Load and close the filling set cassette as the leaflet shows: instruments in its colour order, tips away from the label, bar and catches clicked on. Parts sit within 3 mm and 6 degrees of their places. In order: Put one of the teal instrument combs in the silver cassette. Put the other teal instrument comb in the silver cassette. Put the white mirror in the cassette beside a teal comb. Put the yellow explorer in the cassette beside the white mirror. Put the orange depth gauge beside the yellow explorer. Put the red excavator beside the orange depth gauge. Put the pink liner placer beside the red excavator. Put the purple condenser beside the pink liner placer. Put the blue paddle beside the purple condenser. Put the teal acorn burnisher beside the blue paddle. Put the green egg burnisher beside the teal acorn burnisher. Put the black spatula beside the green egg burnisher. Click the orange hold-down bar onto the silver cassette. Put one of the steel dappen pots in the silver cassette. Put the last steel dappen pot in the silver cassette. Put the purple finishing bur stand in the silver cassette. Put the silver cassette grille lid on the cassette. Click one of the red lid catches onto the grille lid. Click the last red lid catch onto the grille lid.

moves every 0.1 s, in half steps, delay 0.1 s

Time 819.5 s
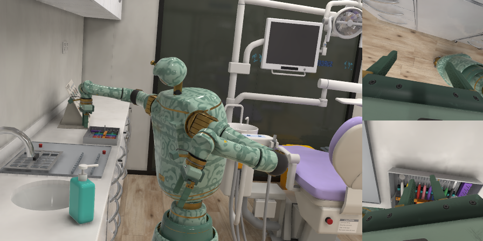C511 R373631798498600500454499589033e446584813 L507632564466594496488500599110e593600587

R478500390499470498500
R476500391499470498500
R477500392500470500500
R477498392500470500500
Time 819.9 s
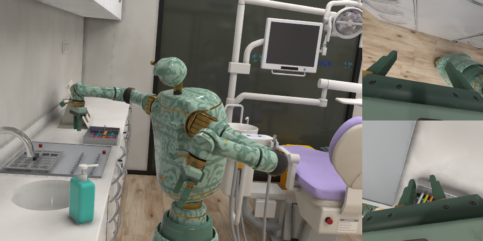C511 R368631775499600500435500576033e435583807 L507632564466594496488500599110e593600587

R476498391498470501500e440488454
R475500393497470499500e441484449
R477498392500470500500
R477498392500470500500
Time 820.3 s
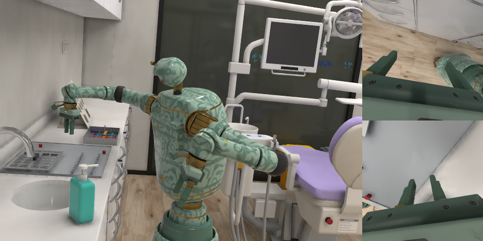C511 R363631752500600499420500560033e423580797 L507632564466594496488500599110e593600587

R477498392498470501500
R475500393498470501500
R475500393500470500500
R475500393500470500500
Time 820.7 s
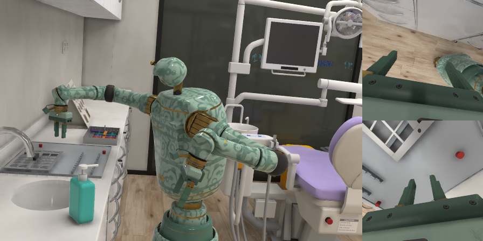C511 R358631729500600500409500541033e411578783 L507632564466594496488500599110e593600587

R475498393498470501500
R477498395498470501500
R475498393499470503500
R475500393501470502500
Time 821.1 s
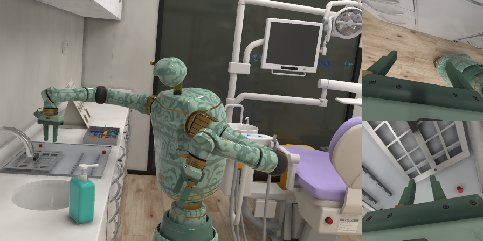C511 R353631707501600500402501520033e402578763 L507632564466594496488501599110e593600587

R475500393500470500500
R477500395498472501500
R481510418499478503500
R485520444499484503500
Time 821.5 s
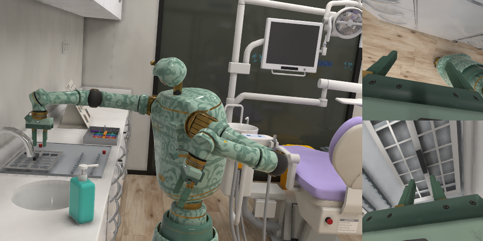C511 R348631684501600500400501499033e398579739 L507632564466594496488500599110e593600587

R491516473
R496506493
hold
hold
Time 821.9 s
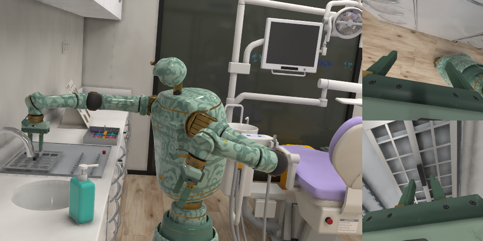C511 R347634679501600500400501494033e399582729 L507632564466594496488500599110e592600587

R502520503500498500500e499504505
R504540502
R504544502
R501534502
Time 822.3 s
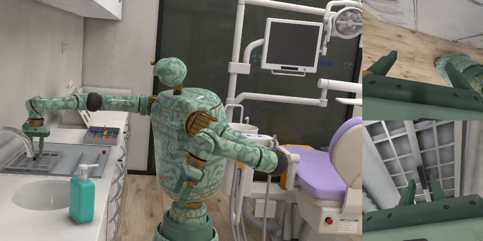C511 R347639679501600500400501493033e399583729 L507632564466594496488500599110e593600587

R501518502
R501506502
hold
R500500500
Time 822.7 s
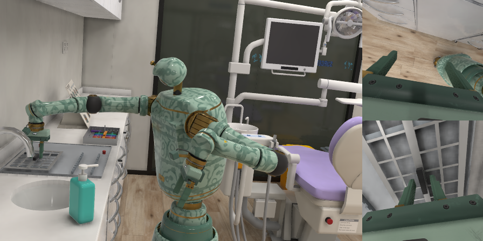C511 R347643679500600500400500493033e399585730 L507632564466594496488500599110e593600587

R500500500500500500467
hold
hold
hold
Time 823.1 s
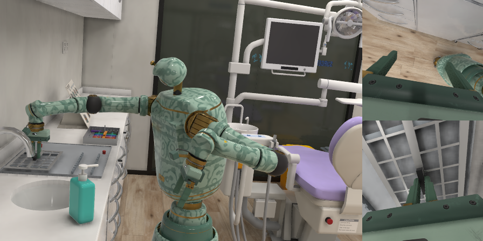C511 R347643679500600500400500493012e399586730 L507632564466594496488500599110e593600587

R501492502
R502462503
R504430511
R518426538498490501500
R536446567500478500500
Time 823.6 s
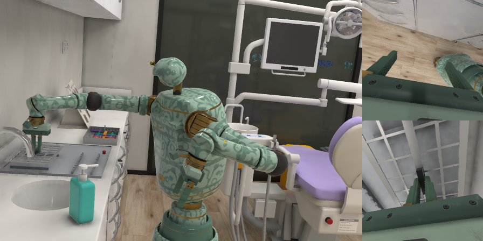C511 R348634681500600500400500492012e399582731 L507632564466594496488500599110e592600587

R545472590499470498500
R549490597501468497500
R551500600501468497500e522500615
R551500600501470497500
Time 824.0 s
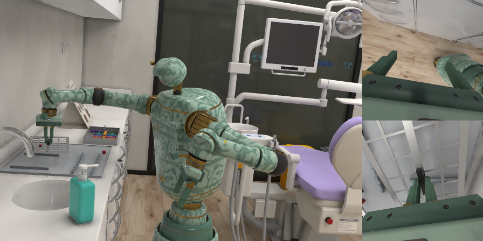C511 R357629699499600500404499471012e399579754 L507632564466594496488500599110e593600587

R545498587501474497500
R536498567502480499500
R520500537502488499500
hold
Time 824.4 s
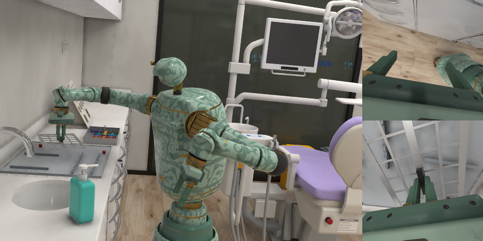C511 R365630715500600500410500456012e405580774 L507632564466594496488500599110e593600587

hold
hold
hold
B497495493
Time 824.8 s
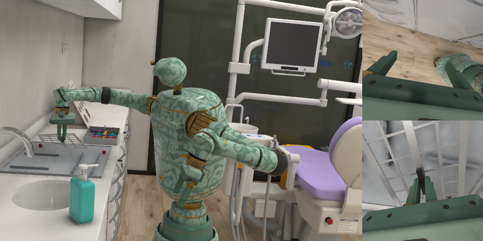C511 R365630716500600500411500455012e406580775 L507632564466594496488500599110e593600587

B491487479
B484479464
B478472452
B474466443
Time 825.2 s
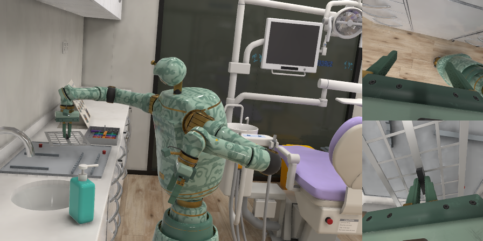C511 R368630735500600500408501461012e412580787 L499632573466594498496500600110e587600590

B471463436
B470462434
B471463436
B475467444
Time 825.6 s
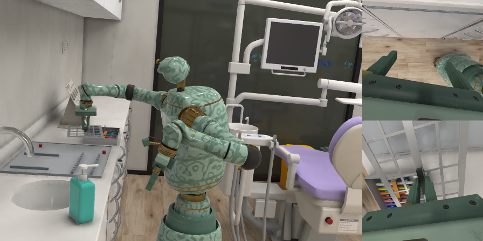C511 R382630783500600500402500479012e434580825 L481632600466594504514501599110e571600599

B478471452
B484479466
R501496497 B491488481
hold
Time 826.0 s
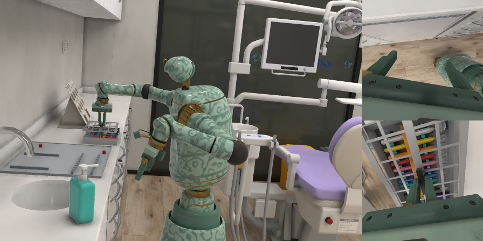C511 R397630813500600500400500491012e455580851 L472632620467594508526501597110e560600608

hold
hold
hold
R503512505
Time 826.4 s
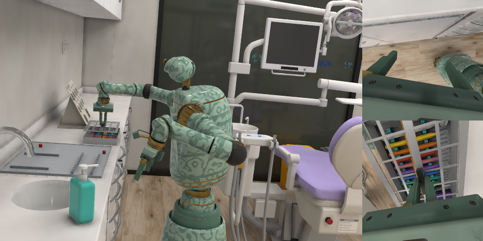C511 R397630814500600500400500492012e457580853 L472632620467594509526500596110e559600609

R502524508
R502520508
R502504503
hold
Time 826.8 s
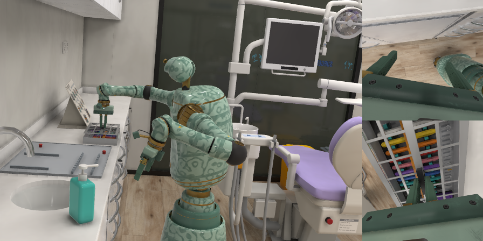C511 R397634815500600500400500492012e458582854 L472632620467594509526500596110e559600609

hold
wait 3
R503498501
hold
hold
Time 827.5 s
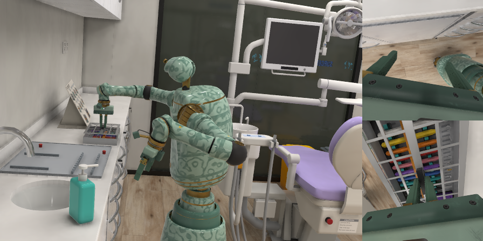C511 R397634815500600500400500492012e458582854 L472632620467594509526500596110e559600609

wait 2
R499502498501502502500
R499506498
R502510499
R503512501
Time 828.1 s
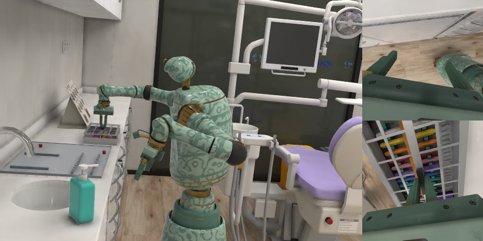C511 R397635815500600501400500493012e458582854 L472632620467594509526500596110e559600609

R503514501
R502512499
R502508499
R500504500
